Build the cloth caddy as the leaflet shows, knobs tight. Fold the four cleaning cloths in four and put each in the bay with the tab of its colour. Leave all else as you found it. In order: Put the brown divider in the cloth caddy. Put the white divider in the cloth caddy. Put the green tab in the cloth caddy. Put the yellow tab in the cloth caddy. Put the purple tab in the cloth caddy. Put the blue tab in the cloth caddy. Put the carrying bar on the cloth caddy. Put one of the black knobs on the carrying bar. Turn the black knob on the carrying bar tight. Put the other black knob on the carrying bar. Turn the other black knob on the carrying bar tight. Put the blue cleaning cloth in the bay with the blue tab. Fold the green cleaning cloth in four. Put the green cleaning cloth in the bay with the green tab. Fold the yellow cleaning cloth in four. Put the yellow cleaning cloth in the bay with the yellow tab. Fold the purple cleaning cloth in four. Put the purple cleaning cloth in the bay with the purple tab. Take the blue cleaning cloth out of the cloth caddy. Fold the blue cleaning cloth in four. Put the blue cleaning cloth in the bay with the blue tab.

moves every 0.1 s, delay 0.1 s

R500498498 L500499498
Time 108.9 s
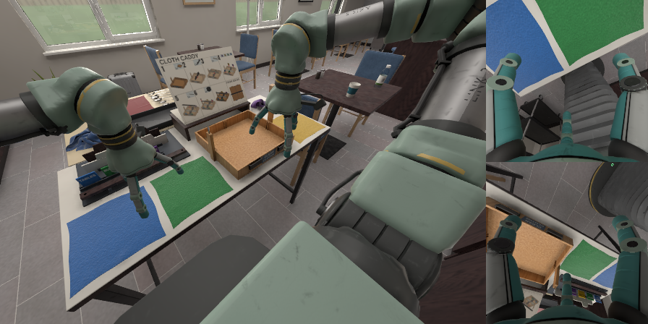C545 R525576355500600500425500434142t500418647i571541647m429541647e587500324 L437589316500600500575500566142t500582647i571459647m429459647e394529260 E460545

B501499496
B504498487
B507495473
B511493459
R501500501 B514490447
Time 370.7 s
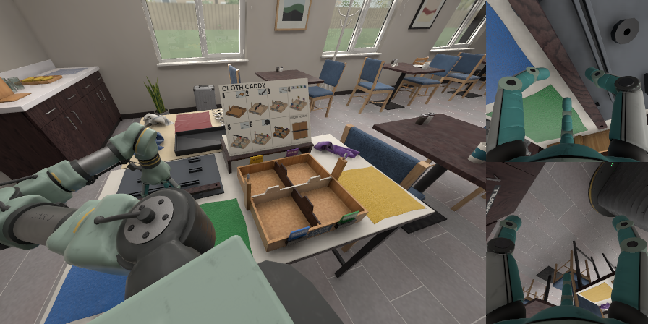C540 R622576181500600500447500585142t500418647i571541647m429541647e581501125 L429622347500600500472500596061t500539646i533481646m467481646e388571291 E558540

L500513499t500499501i501500501m499500501
L500510499t500496499i494504498m506503499e500501499
L500506499t500501501i503499501m498499501e499498499
hold
hold
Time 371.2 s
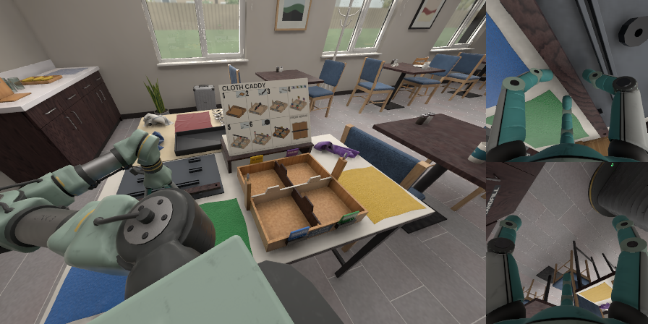C540 R622576181500600500447500585142t500418647i571541647m429541647e581501125 L429627347500600500472500596057t500537646i531482647m469482646e388572290 E558540

Lm498499500
Li500499500
hold
L499499500t500495500i495502500m504502500
Li495503500
Lt500494500i495503500m504502500
Lt500499500i498501500m501500500
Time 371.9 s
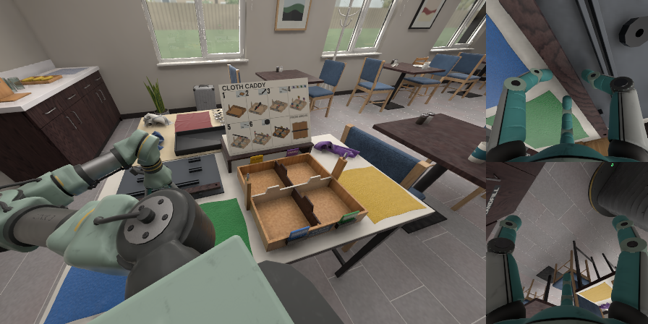C540 R622575181500600500447500585142t500418647i571541647m429541647e581501125 L429627347500600500472500596051t500534647i529483647m470483647e388572290 E558540

Lt500493498i492505497m508504498
Lt500498500i499501500m503501500
Lt500495499i494504498m505503499
Lt500490497i487508495m512507496
Lt500481492i477514488m522513489
Lt500479491i478514488m522514488
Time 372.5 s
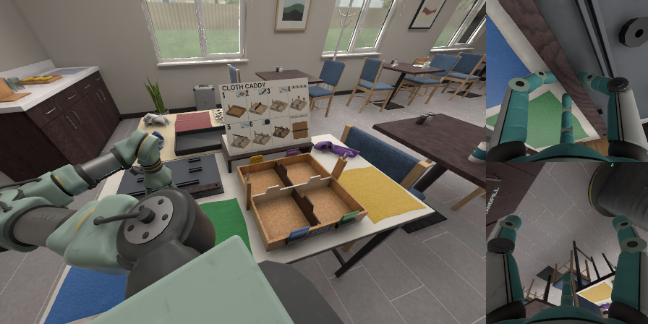C540 R622575181500600500447500585142t500418647i571541647m429541647e581501125 L429627347500600500472500596036t500528646i521487645m478486645e388572290 E558540

Lt500477490i484514491m515513491
Lt500478491i487513492m511512493
Lt500477490i491513493m508512494
hold
hold
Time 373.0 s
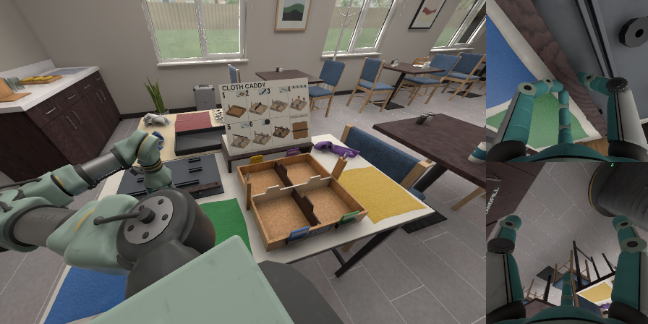C540 R622575181500600500447500585142t500418647i571541647m429541647e581501125 L429627347500600500472500596020t500527646i507488641m492489641e388572290 E558540

L500497499i493514493m507513494
L500496499
L500492499
L500490500i494515493
L499487500
L499486500i494516493m506514494
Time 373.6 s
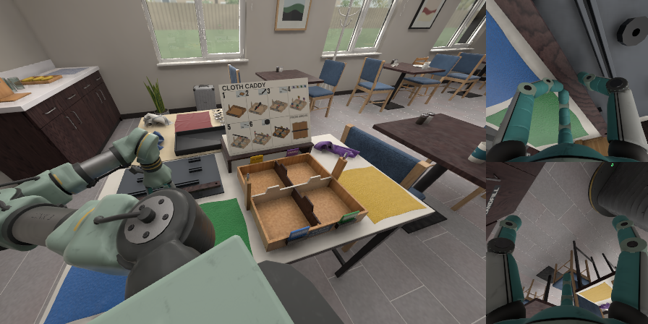C540 R622575181500600500447500585142t500418647i571541647m429541647e581501125 L429625347500600500472500596020t500527646i507489641m492489641e388570291 E558540

L499485499
L500486499
L500488499
L500490500
Li495517493m505515494
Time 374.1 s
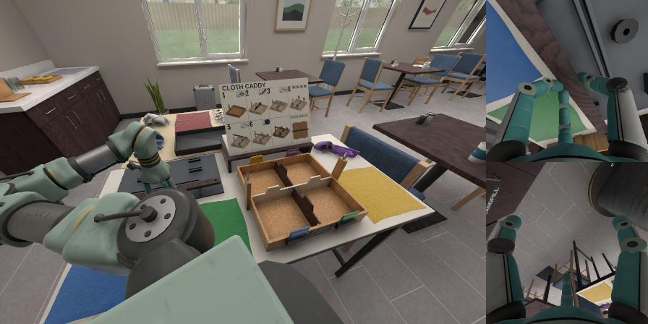C540 R622575181500600500447500585142t500418647i571541647m429541647e581501125 L429620347500600500472500596020t500527646i507489641m492489641e388568291 E558540

L499496499
L499498499
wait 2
L502496500i496517493m503515494
L505493501
L510489502
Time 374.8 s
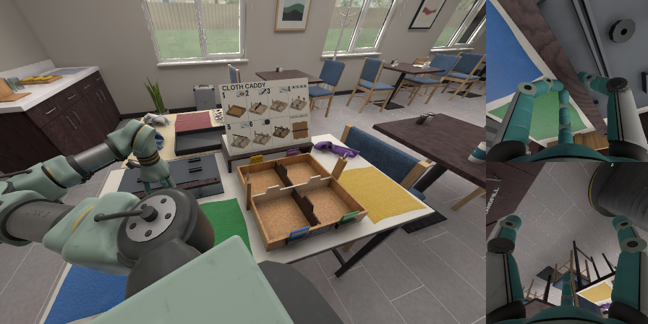C540 R621575181500600500447500585142t500418647i571541647m429541647e581501125 L430619347500600500472500596020t500527646i507489641m492489641e388566291 E558540

L514485503
L517482504
L519479505e504496520
L521478506e505495523
L522477506i497517494m502515495
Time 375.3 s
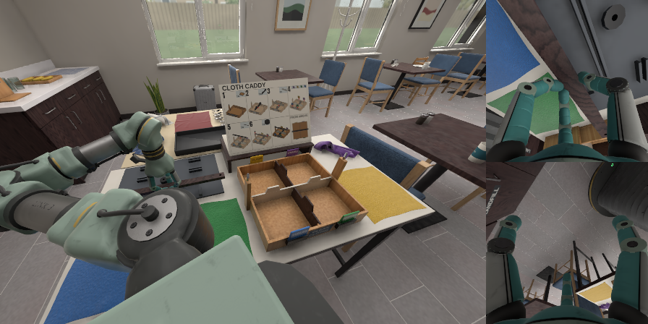C540 R622575181500600500447500585142t500418647i571541647m429541647e581501125 L436613349500600500472500596020t500527646i507489641m492489641e389564298 E558540

L522478506
L522479506
L523480506
L525482506
L527485506i498517494m501516495
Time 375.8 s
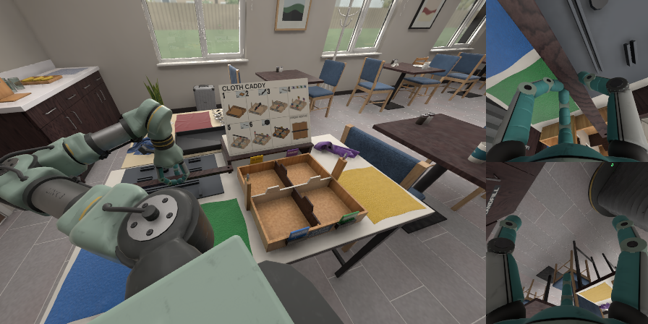C540 R621576181500600500447500585142t500418647i571541647m429541647e581501125 L445606351500600500472500596020t500527646i507489641m492489641e392561308 E558540

L528488506
L529490507e515500532
L529492507
L529492507i499517495m500515496
L529492507
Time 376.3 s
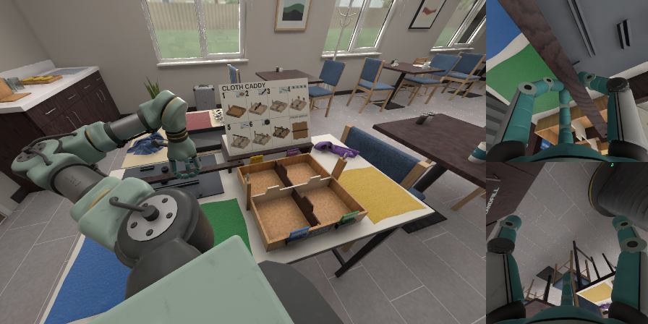C540 R621576181500600500447500585142t500418647i571541647m429541647e581501125 L456602354500600500472500596020t500528646i507490641m492490641e397560319 E558540

L529491506
L530491506
L530491507
L530492507
L530492507t500476489i500518495m500516496e523499529
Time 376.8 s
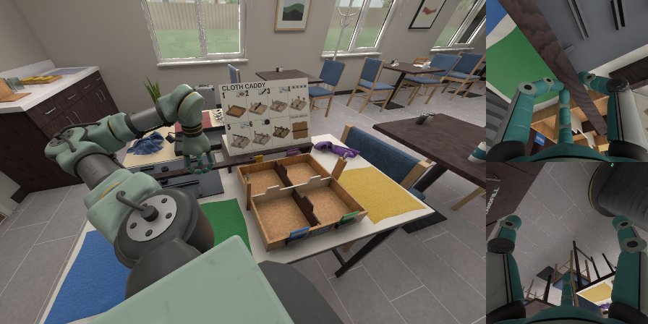C540 R621575180500600500447500585142t500418647i571541647m429541647e581501125 L466599357500600500472500596020t500528646i507490641m492490641e403559328 E558540

L530492506
L530492506
L530491507t500477490i490512491m509510492
L529492507
L529491506
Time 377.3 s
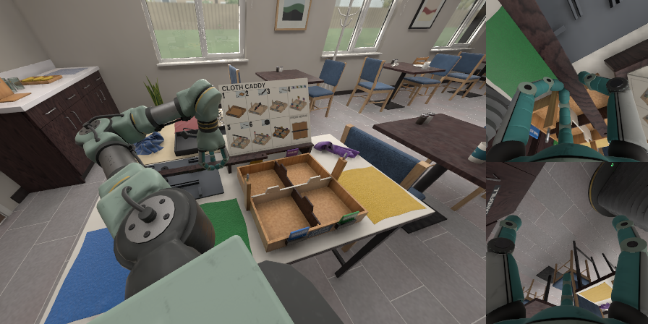C540 R621576180500600500447500585142t500418647i571541647m429541647e581501125 L479597360500600500472500596020t500527646i507489641m493489641e414558341 E558540

L529492506
L530492506
L530492506i491513492m507511493
L530492507
L530491507
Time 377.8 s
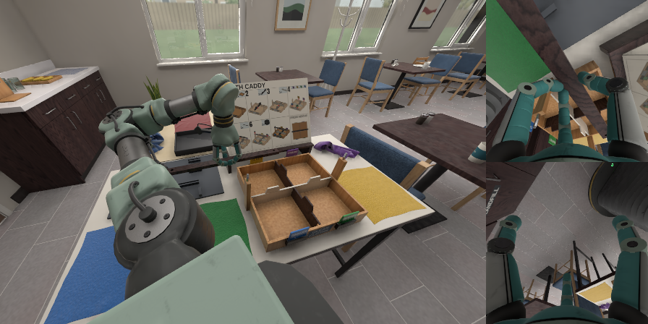C540 R621576180500600500447500585142t500418647i571541647m429541647e581501125 L490594362500600500472500596020t500527646i507489641m493489641e424555349 E558540

L530491507
L530491506
L530491506
L530492506
L530492506
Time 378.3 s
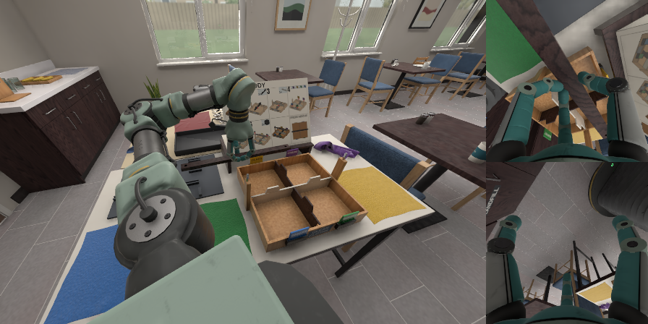C541 R617578185500600500448500585142t500418647i571541647m429541647e576503129 L497594370500600500472500596020t500527646i507489641m493489640e430555360 E558540

L530492504
L530492503
L530492501
L530493500
L530493499m507512494
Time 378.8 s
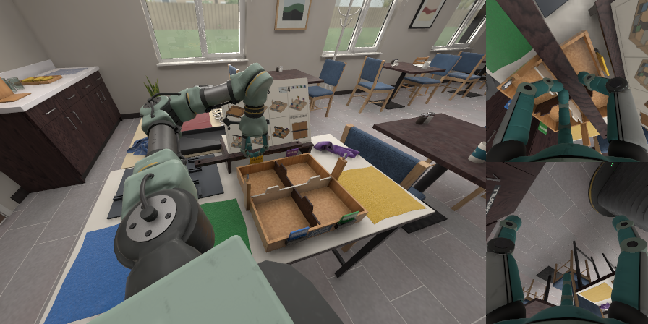C541 R617578185500600500448500585142t500418647i571541647m429541647e576503129 L509592371500600500472500596020t500527646i507489641m493489640e442553365 E558540

L531493499
L531493499
L531492499e530490507
L531492499e530490506
L531492499e532492506
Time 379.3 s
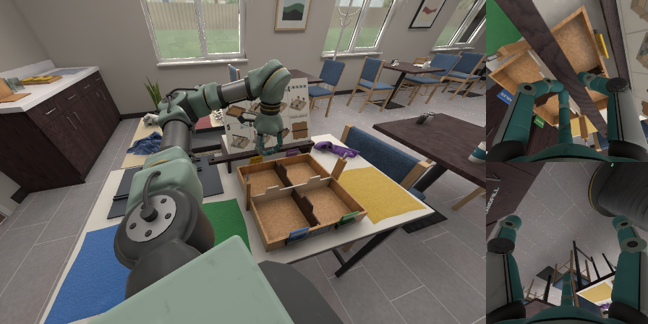C541 R617578185500600500448500585142t500418647i571541647m429541647e576504129 L520590371500600500472500596020t500527646i506489641m493489641e453550368 E558540

L531492499e531493505
L531493499e534495505
L530493499i492514492e531493503
L530493498501501499500e533496503
L528494495e531496502
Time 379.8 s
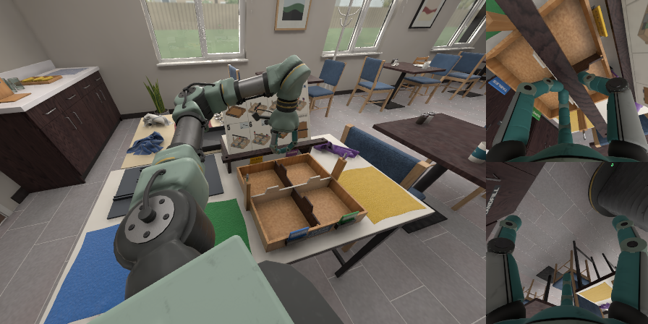C540 R621576180500600500447500585142t500418647i571541647m429541647e580501125 L535585366500600500472500596020t500527646i507489641m493489641e466546365 E558540

L527494492e529496501
L524496486500500500500
L521497481
L518498477
L517498475
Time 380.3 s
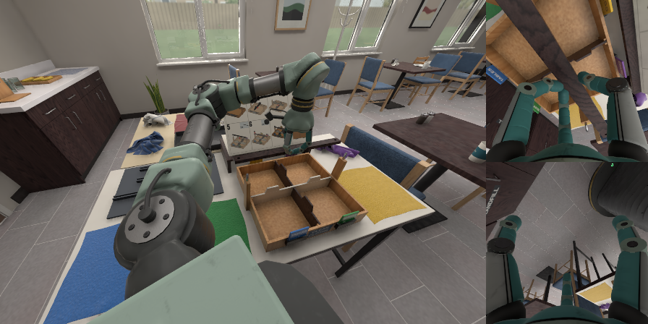C540 R621575180500600500447500585142t500418647i571541647m429541647e580501125 L546584361500600500473500596020t500527646i507489641m493489641e478544365 E558540

L514500475
L512501477
L509502480
L506502484
L503501489
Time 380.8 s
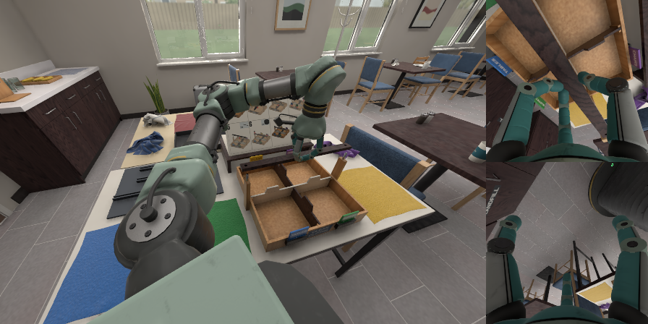C540 R621575180500600500447500585142t500418647i571541647m429541647e580501125 L550585353500600500472500596020t500527646i507489641m493489641e484545365 E558540

hold
hold
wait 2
L499499499i492515492m506513494
L499500499501500500500
L499500499502500500500
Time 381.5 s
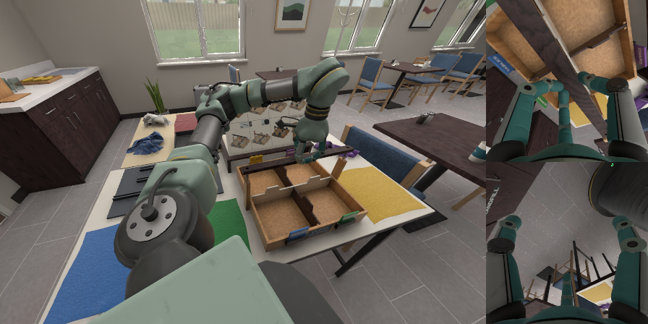C540 R621575180500600500447500585142t500418647i571541647m429541647e580501125 L551585352500600500472500596019t500527646i507489641m493489641e484545365 E558540

L499501498503500501500
L499501498503501501500
L500502498504501501500
L500502498504501501500
L500502498504500501500
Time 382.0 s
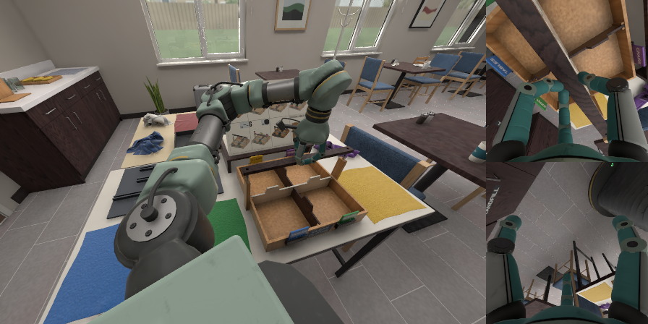C540 R621575180500600500447500585142t500418647i571541647m429541647e580501125 L551586351499600504473496596019t500527646i506489641m493489641e485545365 E558540

hold
L499501499502500500500
L499500499
hold
hold
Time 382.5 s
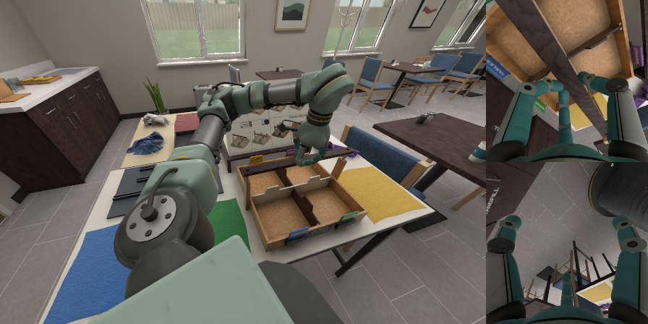C540 R621575180500600500447500585142t500418647i571541647m429541647e580501125 L551587351499600507473493596019t500527646i506489641m493489641e486545365 E558540

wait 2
L499499499
L499500499t500477490i493516492
L499501499
L499501499
L499502500
hold
L499502500
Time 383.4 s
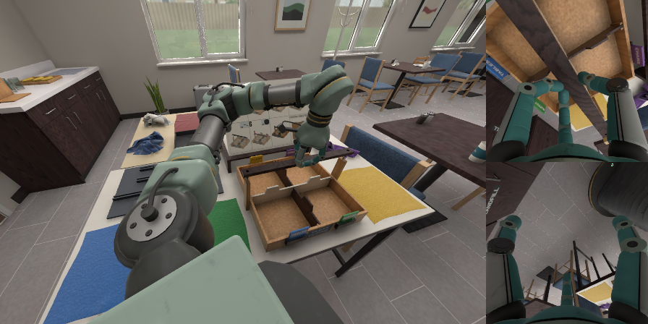C540 R621575180500600500447500585142t500418647i571541647m429541647e580501125 L551588351499600507473493596019t500527646i507489641m493489641e486545365 E558540

hold
hold
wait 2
L498500499
L498501499
L499502499
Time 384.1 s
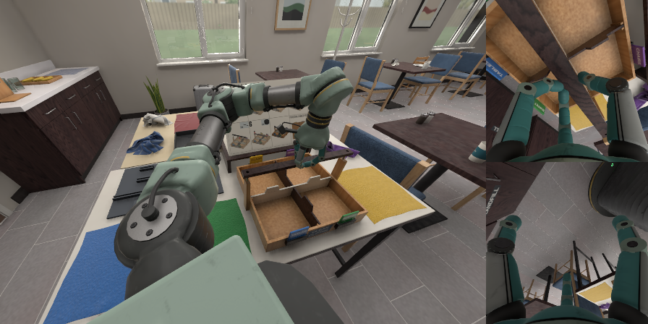C540 R621575180500600500447500585142t500418647i571541647m429541647e580501125 L551589351499600507473493596019t500527646i507489641m493489641e486546365 E558540

L499503500
L499504500
L499505500
L499506499
L499506499
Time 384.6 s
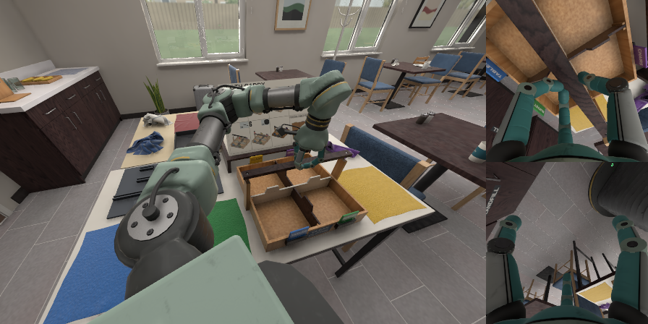C540 R621575180500600500447500585142t500418647i571541647m429541647e580501125 L551590351499600507473493596019t500527646i507489641m493489641e486547365 E558540

L499506499
L499506499
L498506500
L498505500
L499504500i494517492m505513494
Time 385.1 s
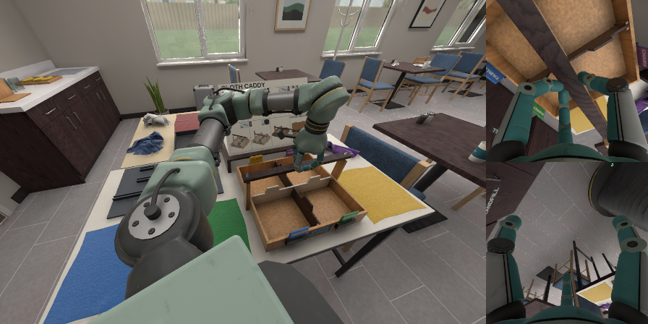C540 R621575180500600500447500585142t500418647i571541647m429541647e580501125 L551593351499600507473493596019t500527646i507489641m493489641e485549365 E558540

hold
L499503499
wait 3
L499502500
hold
L499501500500500501500t500476489m504513495
L499500500
L499499500
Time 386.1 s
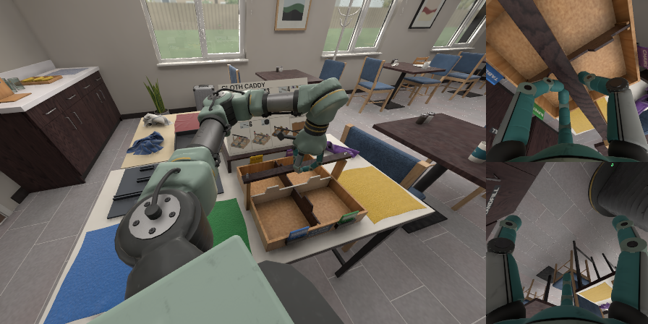C540 R621575180500600500447500585142t500418647i571541647m429541647e580501125 L551594351499600507473493596019t500527646i507489641m493489640e486549365 E558540

L499498500
hold
L499497500
hold
L499496499
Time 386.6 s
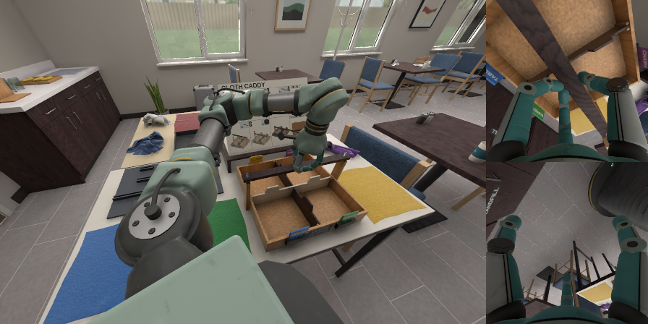C540 R621575180500600500447500585142t500418647i571541647m429541647e580501125 L551594351498600507473492596019t500527646i507489641m493489641e486549365 E558540

hold
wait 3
L499499500
hold
L499500500
L499501500
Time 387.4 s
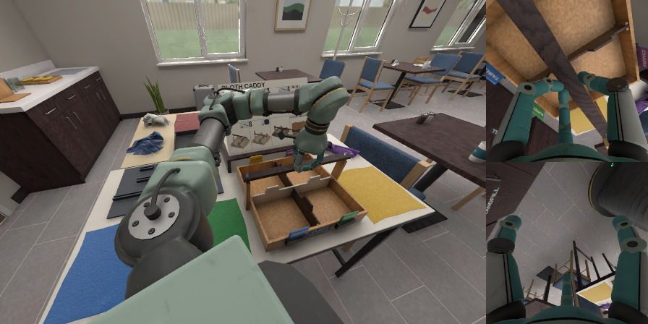C540 R621575180500600500447500585142t500418647i571541647m429541647e580501125 L551593351498600507473492596019t500527646i507489641m493489641e486548365 E558540

L499502500
L499503500
L499503499
L499503499
hold
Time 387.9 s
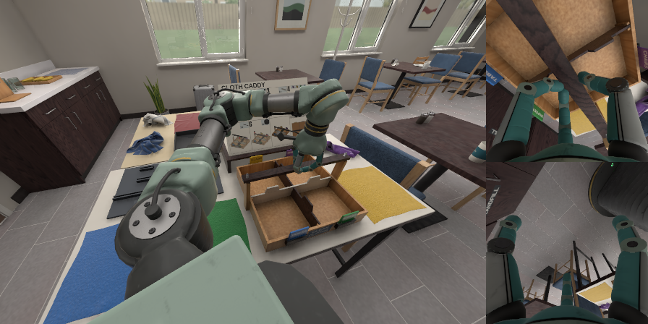C540 R621575180500600500447500585142t500418647i571541647m429541647e580501125 L551595351498600507473492596019t500527646i507489641m493489641e486549365 E558540

L499501499
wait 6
Li495517493m503513496
hold
hold
L499500500t500487495i496506497m502505498
Lt500499500i499500500m500500499
Lt500502500i501499500m499499500
Lt500503500i503499500m498499500
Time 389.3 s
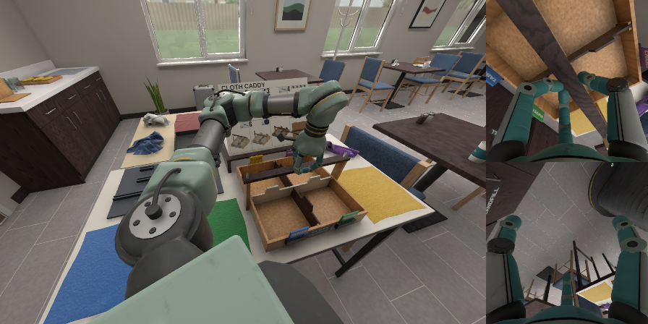C540 R621575180500600500447500585142t500418647i571541647m429541647e580501125 L551595351498600507473492596021t500528647i507488641m492488641e486550365 E558540

Lt500503499i504499500m497499500
Lt500507500i514495503m487495503
Lt500510500i519494504m481494504
Lt500506500i518495504m482495504
Lt500502500i513497503m487497503
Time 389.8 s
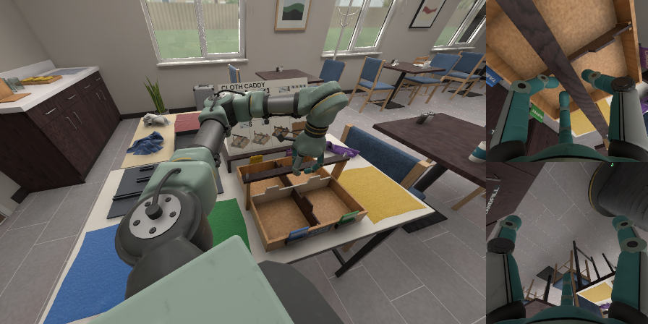C540 R621575180500600500447500585142t500418647i571541647m429541647e580501125 L551595351498600507473492596046t500538646i522483644m478484644e486550365 E558540

Li508498502
L499499499m496499501
hold
hold
L499495500i501500500
L499490500
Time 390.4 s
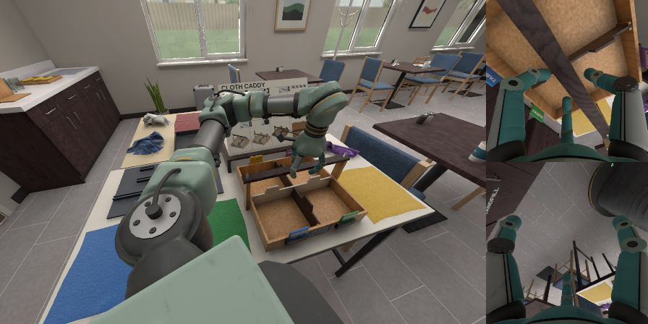C540 R621575180500600500447500585142t500418647i571541647m429541647e580501125 L551595351498600507473492596059t500539646i532481647m468481646e486550365 E558540

L499484500
L498480500
L496476501
L492474503
L483474508499500499500
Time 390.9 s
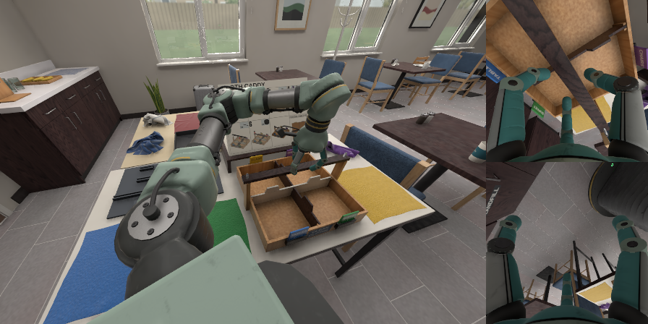C540 R621575180500600500447500585142t500418647i571541647m429541647e580501125 L551590351498600507473492596060t500539646i533481647m468481646e485546365 E558540

L472477512498499499500i499501500
L459480518497499499500t500499500i500501500
L450483521496499499500
L443486524496500499500
L441488524496500499500i499500500
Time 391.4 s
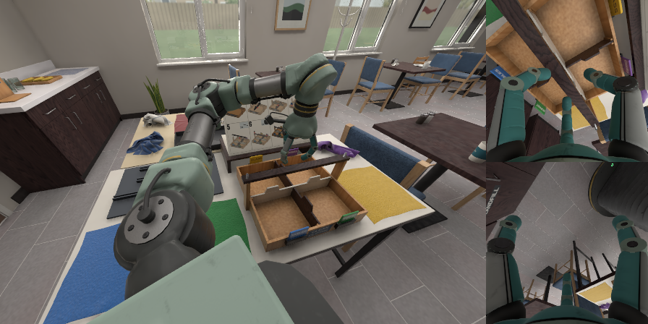C540 R621575180500600500447500585142t500418647i571541647m429541647e580501125 L539582357499600504472496596059t500538646i533482647m468481646e470543365 E558540

L439492522497500499500t500499500
L439496519497500499500
L438502514
L437507511i499501500
L436511508i499500500m500501500
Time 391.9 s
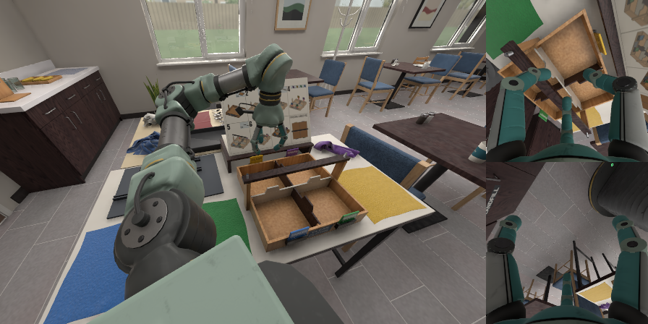C540 R621575180500600500447500585142t500418647i571541647m429541647e580501125 L517580365501600500472500596058t500537646i532482647m468481646e448547361 E558540

L436514506
L436515505
L436516504m500499500
L437516504t500497499i495503498m504502499
L436516504t500500501i500501500m500499500e449512466
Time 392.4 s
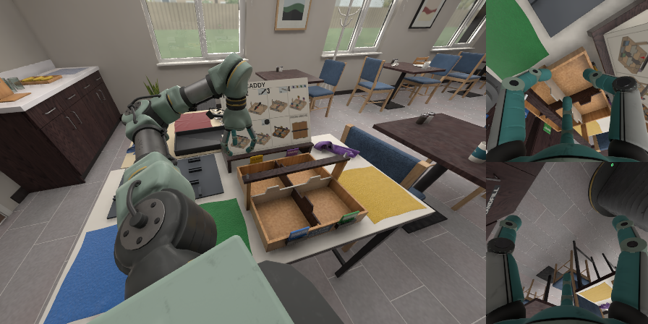C541 R617578185500600500448500585142t500418647i571541647m429541647e576503129 L491588372501600500473500596057t500537646i531482647m468482646e427556358 E558540

L436516504t500497500i496503499m504502500e450504462
L436515504t500500501i501500501m500500501e450495458
L436514504i502499501
L436514504t500501500
L436515504
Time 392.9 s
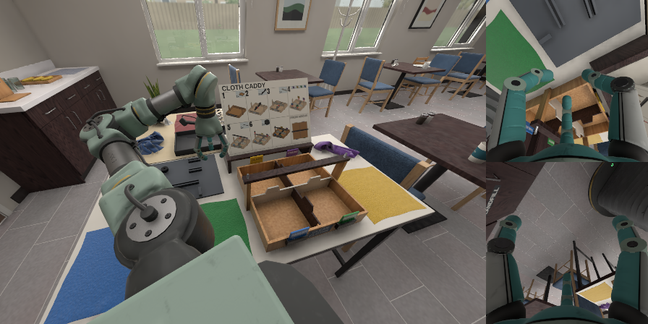C541 R617578185500600500448500585142t500418647i571541647m429541647e576503129 L467595374501600500473500596053t500535647i529483647m470483647e408559344 E558540

L436516504t500499500i500499500
L437519503t500499500
L438521502e474506460
L439524500e479508464
L440527499i499501500m501500500e481509465
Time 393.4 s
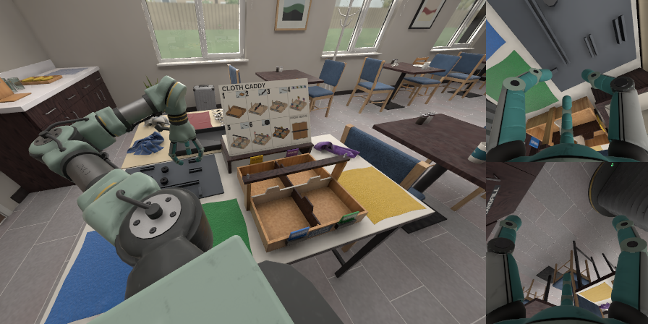C540 R621576180500600500447500585142t500418647i571541647m429541647e581501125 L448599372501600500472500596054t500535647i530482647m470482647e400556323 E558540

L441529499e483510466
L443530498e486512469
L447530498
L454529498
L464528497
